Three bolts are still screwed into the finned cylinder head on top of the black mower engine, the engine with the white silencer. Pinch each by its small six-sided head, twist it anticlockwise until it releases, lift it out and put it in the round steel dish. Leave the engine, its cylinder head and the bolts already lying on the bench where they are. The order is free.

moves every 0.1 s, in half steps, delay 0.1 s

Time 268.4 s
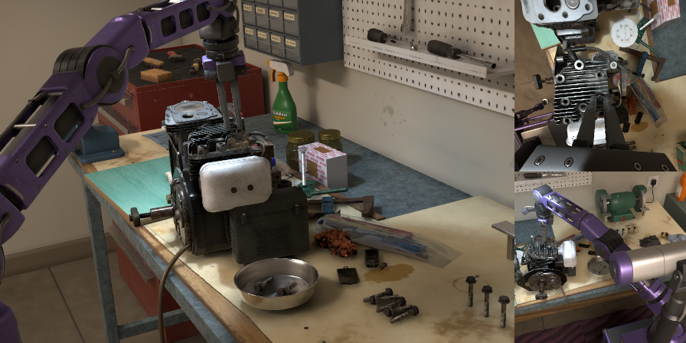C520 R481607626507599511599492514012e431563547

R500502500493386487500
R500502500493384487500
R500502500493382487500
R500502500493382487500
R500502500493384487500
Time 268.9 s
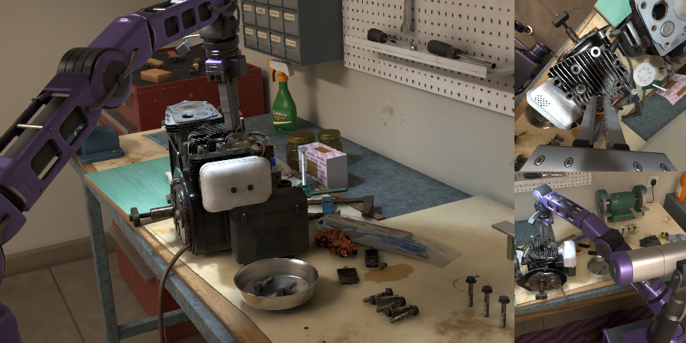C520 R481607626506599511534488593012e433563546

R500502500493382487500
R500502500493382487500
R500502500495382488500
R500502500493382487500
R500502500493384487500
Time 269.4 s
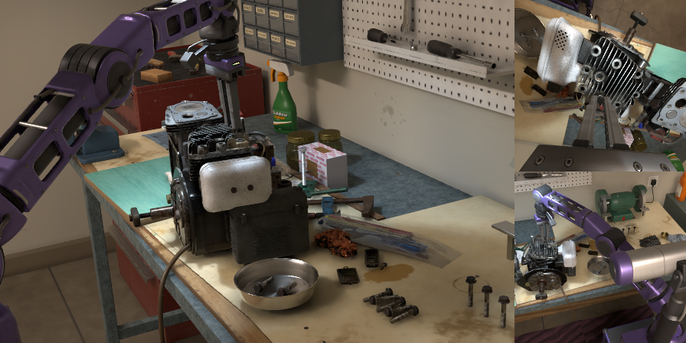C520 R481607626507599512432496573012e434563545

R500502500493384487500
R500502500493382487500
R500502500491382487500
R500502500493382485500
R500500500493382485500
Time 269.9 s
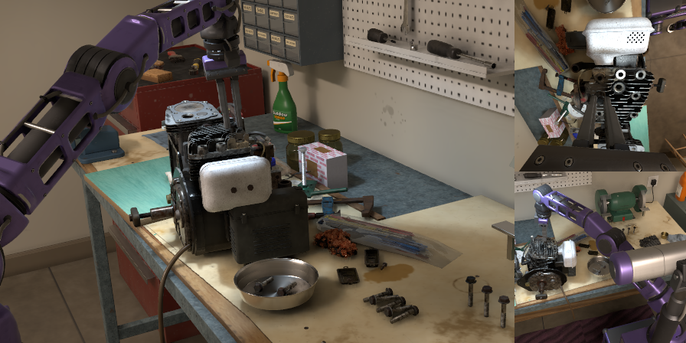C520 R481607626506599511404509474012e436564544

R500500500493382485500
R500502500493384487500
R500502500493384487500
R500500500493382487500
R500500500495384488500
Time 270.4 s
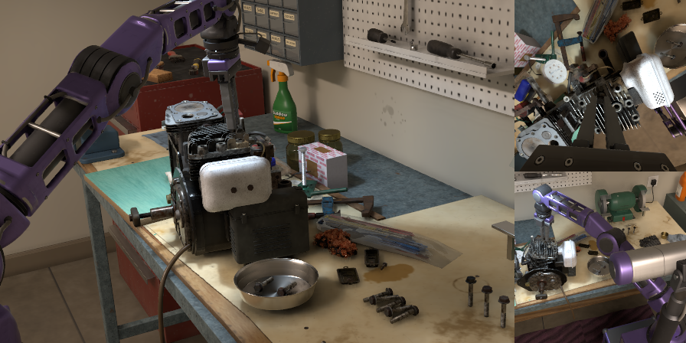C520 R481607626506599511480512403012e437564544

R500500500495400490500
R500498500497420492500
R500498500499454494500
R500498500500484498500
hold
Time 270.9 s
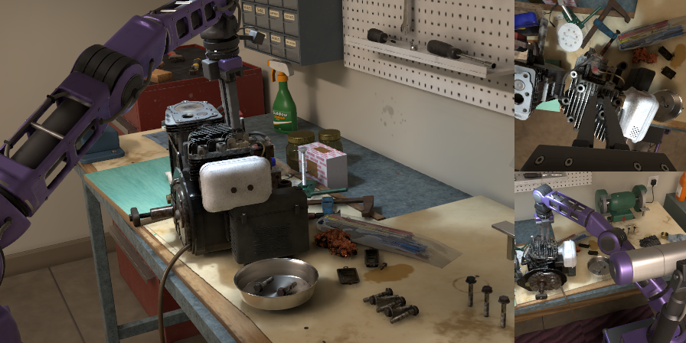C520 R481607626507599511548506413012e438564543

R500498500500500500500
R500498500500506500510
R500498500502532504509e504504498
R500498500503562506500
R502502498505590508500
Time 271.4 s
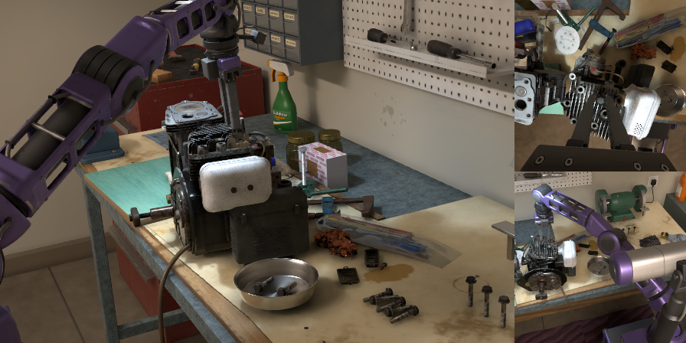C520 R481607626506599511534508406021e438565543

R500502500507608511500
R500500500507616513500
R500500500507616513500
R498500500507618513500
R498498500507618513500
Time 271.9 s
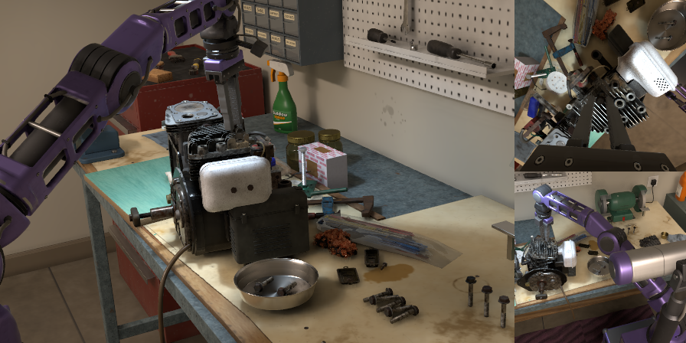C520 R481607626507599511438513423021e437564543

R500502502507618513500
R500502500507616513500
R500498498507616513500
R500500500507618513500
R500502502507618513500
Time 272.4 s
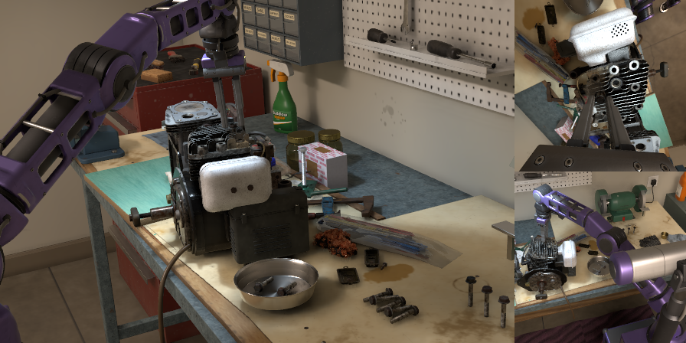C520 R481607626507599511402505521021e436563544

R500500500507616513500
R500500500507616513500
R500500500507618513500
R500500500507618513500
R500500500507618513500
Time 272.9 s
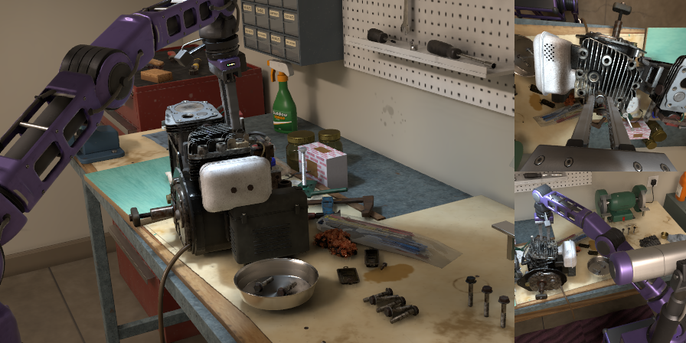C520 R481607626507599511474491596021e434563545

R500500500507618513500
R500500500507616513500
R500500500507616513500
R500500500507618513500
R500500500507618513500
